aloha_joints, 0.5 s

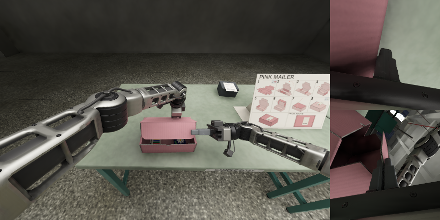R joints 40 55 -69 89 -14 60 -75, 400 -116 149, -1 100 0, -75 -1 66, 2. L joints 76 -12 -99 34 -101 69 -40, 567 -55 58, 18 0 -98, 98 0 18, 0. Torso joints 450. Base. Head 0 43. Camera 123 0 529, 73 0 -68, 0 -100 0
[1.335, -0.216, -1.722, 0.593, -1.755, 1.206, -0.695, 0.00, 0.691, 0.962, -1.207, 1.546, -0.245, 1.044, -1.301, 0.02, 0.450, 0.000, 0.000, 0.000, 0.000, 0.751]

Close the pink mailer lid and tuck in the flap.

[1.336, -0.215, -1.722, 0.596, -1.755, 1.207, -0.694, 0.00, 0.700, 0.985, -1.224, 1.580, -0.222, 1.018, -1.166, 0.00, 0.450, 0.000, 0.000, 0.000, 0.001, 0.749]
